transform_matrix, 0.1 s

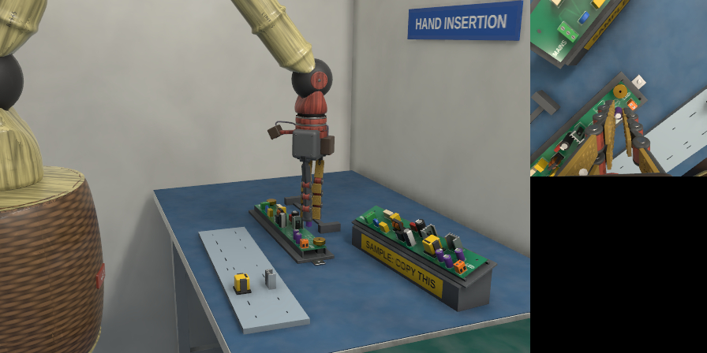R 620 116 96, -2 -2 -100, -45 -89 2, 10. Base. Camera 450 -993 466, 7 97 -25, 100 -7 -2
matrix: 0.893 -0.450 -0.018 0.620 -0.451 -0.893 -0.016 0.116 -0.009 0.022 -1.000 0.096; gripper: 0.010
base: 0.000 0.000 0.000

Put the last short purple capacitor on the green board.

matrix: 0.892 -0.451 -0.014 0.622 -0.451 -0.892 -0.006 0.121 -0.010 0.012 -1.000 0.072; gripper: 0.006
